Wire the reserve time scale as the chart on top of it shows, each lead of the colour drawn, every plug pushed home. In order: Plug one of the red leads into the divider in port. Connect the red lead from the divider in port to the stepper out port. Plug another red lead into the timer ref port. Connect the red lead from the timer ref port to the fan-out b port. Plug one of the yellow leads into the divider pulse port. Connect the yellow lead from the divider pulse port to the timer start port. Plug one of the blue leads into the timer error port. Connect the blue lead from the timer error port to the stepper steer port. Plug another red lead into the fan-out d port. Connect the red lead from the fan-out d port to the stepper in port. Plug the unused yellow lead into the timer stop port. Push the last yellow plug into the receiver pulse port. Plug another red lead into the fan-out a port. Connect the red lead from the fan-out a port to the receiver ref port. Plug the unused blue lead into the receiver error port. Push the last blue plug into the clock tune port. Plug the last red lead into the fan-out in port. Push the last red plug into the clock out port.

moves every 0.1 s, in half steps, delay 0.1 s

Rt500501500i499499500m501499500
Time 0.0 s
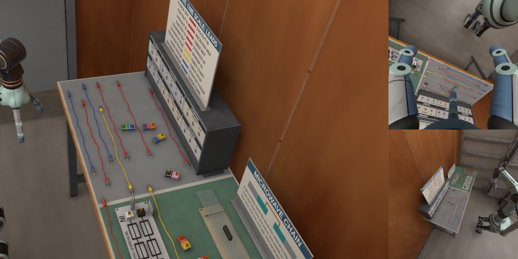C543 R400752506500600500464500593142t500418647i571541647m429541647e322715537

Rt500503500i495497501m505497501
Rt500521506i479488506m521488506
Rt500531507i479488505m521488505
Rt500531506i479488504m521488504
Rt500535499i479488501m521488501
Rt500538493i479488499m521488499
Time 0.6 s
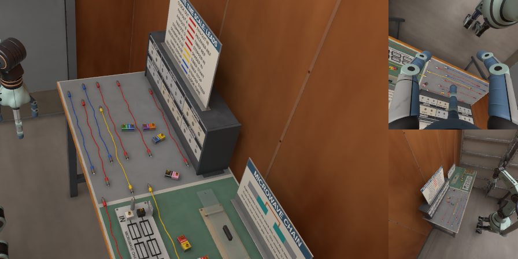C543 R400752506500600500464500593095t500448654i549528652m451528652e322715537

Rt500537488i479488498m521488498
Rt500534482i484491496m516491496
Rt500531478i489494496m511494496
Rt500526475i493496496m507496496
Rt500521478
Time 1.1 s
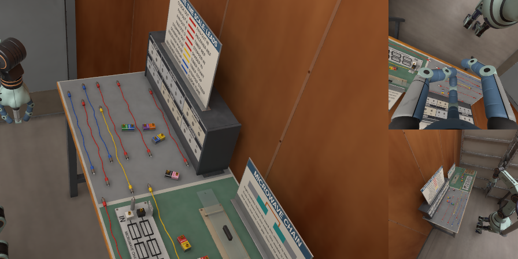C543 R400752506500600500464500593021t500505634i522513649m478513649e322715537

Rt500515481
Rt500508484
Rt500503491 B503501500
Rt500500495 B512503500
Rt500500496 B523506500
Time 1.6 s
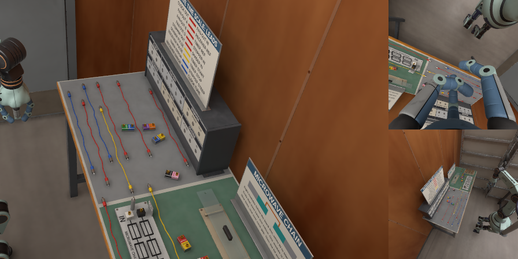C543 R400752506501600500464500593031t500528605i518511647m482511647e323715537

Rt500500495 B534509500
B544512500
B552514500
B558515500
Rt500500501 B562516500
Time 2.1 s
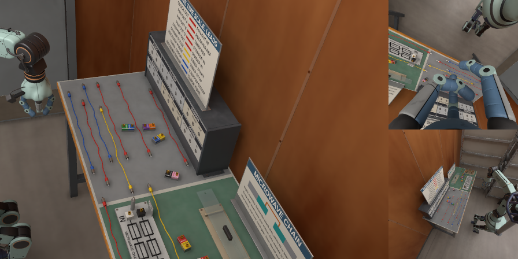C543 R416752518501600500464500593031t500528599i518511647m482511647e339715549

B562517500
Rt500500502 B562517499
B558515499
Rt500500502 B553514500
B546512500
